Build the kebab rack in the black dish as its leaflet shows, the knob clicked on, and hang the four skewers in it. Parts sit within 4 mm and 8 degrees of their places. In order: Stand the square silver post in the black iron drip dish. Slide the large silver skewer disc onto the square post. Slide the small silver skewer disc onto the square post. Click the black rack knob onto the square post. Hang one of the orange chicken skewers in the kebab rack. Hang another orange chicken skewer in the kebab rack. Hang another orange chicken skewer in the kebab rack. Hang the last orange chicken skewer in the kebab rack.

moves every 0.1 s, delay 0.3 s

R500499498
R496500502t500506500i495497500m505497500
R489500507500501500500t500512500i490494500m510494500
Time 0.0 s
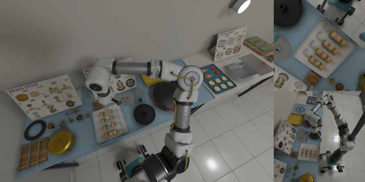C556 R455651323500600500412500452175t500404700i583548700m417548700e544583326

R479502515t500512500i490494500m510494500
R470503522500502500500t500511500i491495500m509495500
R462503529500503500500t500511500i490495500m510495500
R456502533501503500500t500511500i490495500m510495500
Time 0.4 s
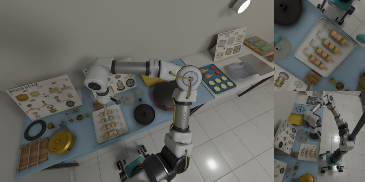C556 R453651325500600500412500452161t500413700i575543700m425543700e543584327

R452501535501503500500t500511500i491495500m509495500
R451501536501503500500t500511500i491494500m509494500
R451502536501504500500t500511500i491494500m509494500
R452504537501504501500t500511500i490494500m509494500
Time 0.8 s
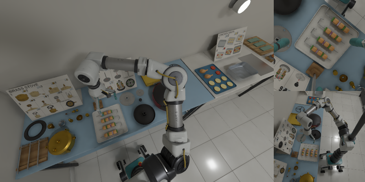C556 R438653337500600499411500455131t500429700i562536700m438536700e526587329

R452506536501504501500t500511500i490495500m510494500
R453508536501503501500t500511500i490494500m510495500
R456512534501503500500t500511500i490494500m510495500
R459515532501503501500t500512500i490494500m510494500
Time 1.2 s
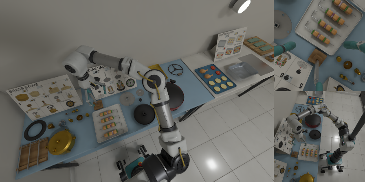C556 R424654349501600499409500459106t500441700i552530700m448530700e512591329

R467515525502503501500t500512500i490494500m510494500
R476513518502503501500t500512500i490494500m510494500
R486507510t500512500i489494500m511494500
R494503504t500513500i489494500m511494500
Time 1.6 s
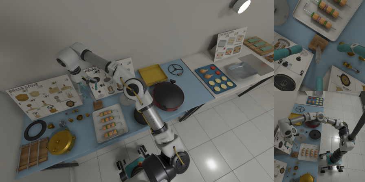C556 R409658362501600498407500463077t500456700i540523700m460523700e492603327

R498500500501500500500t500506500i489494500m511494500
Rt500505500i495497500m505497500
hold
R501500498t500510498i492495497m508495497
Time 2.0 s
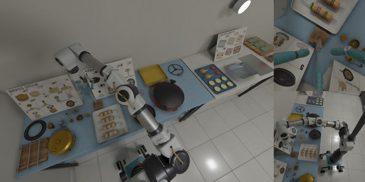C556 R404661366500600499407500464043t500473700i525514700m475515700e481611325

R502504498t500501500i499499500m502499500
R504511497t500499500
R505521496i503502501
R505532496
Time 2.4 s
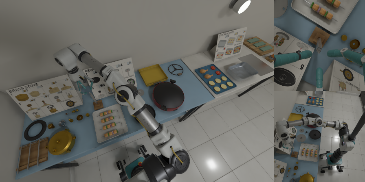C556 R405662366500600500407500464028t500480699i518510698m482510698e482611325

R504540497500501500500
R502545497e509509512
R501546497e506512511
R500545498
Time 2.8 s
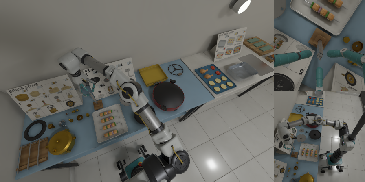C556 R406672366500600500406500465035t500476699i521512699m479512700e487611330

R500541498
R500535499
R500526498
R500519498
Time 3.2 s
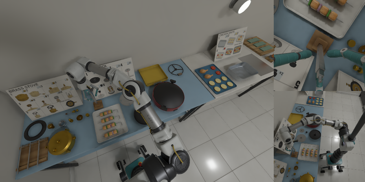C556 R406686365500600500406500465035t500476699i521512699m479512700e490613332

R500511498
R500505499
hold
hold
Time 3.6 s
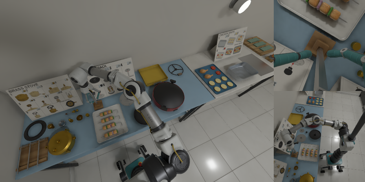C556 R406696365500600500406500465035t500476700i521512699m479512700e490617334

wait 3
R500498497
hold
R500497497
hold
hold
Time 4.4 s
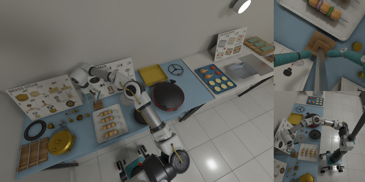C556 R406696365500600500406500465035t500476700i521512699m479512700e491618335

hold
Rt500503500i498499500m503498500
Rt500505500i496498500m505497500
Rt500505500
Rt500505500i496498500m505497500
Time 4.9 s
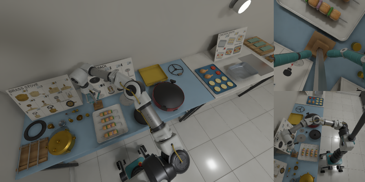C556 R406696365500600500406500465035t500476700i521512699m479512700e491617334

Rt500505500i496498500m505497500
Rt500505500i496498500m505497500
Rt500505500i496498500m505497500
Rt500505500i496498500m505497500
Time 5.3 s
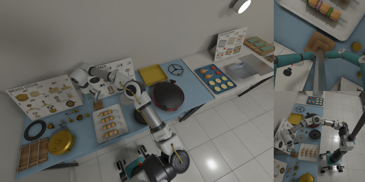C556 R406696365500600500406500465023t500482699i516510699m485509700e491617334

Rt500505500i496498500m505497500
Rt500505500i501500500m501500499
Rt500505500i501500500
Rt500503499i494497498m508496497
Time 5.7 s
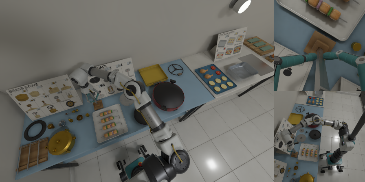C556 R406696365500600500406500465011t500489700i512507700m490505700e491617334

Rt500505497i489494496m514492495
Rt500505497i489494496m512493496
Rm511495496
hold
